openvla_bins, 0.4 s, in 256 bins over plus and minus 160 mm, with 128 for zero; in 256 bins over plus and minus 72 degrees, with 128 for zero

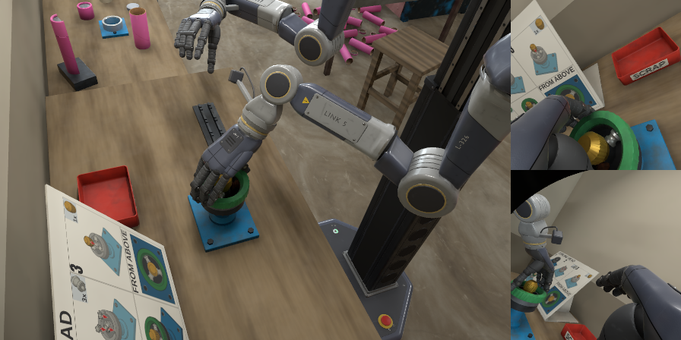R -119 -248 937, -10 99 -1, -19 -3 -98, 96, tips 15 -12 123, 21 106 124, 4 106 125, -13 107 122, -28 104 102. L -68 22 825, -6 65 76, 81 -40 42, 96, tips 15 13 123, 21 -106 124, 4 -105 125, -13 -102 122, -28 -99 105. Base. Camera 761, 6 -66 -75

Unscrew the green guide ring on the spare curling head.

128 128 128 128 128 128 255 128 128 128 128 128 128 128 128 128 128 128 128 128 128 128 127 130 126 133 74 67 237 128 128 128 128 128 128 128 128 128 128 128 128 128 128 128 128 128 128
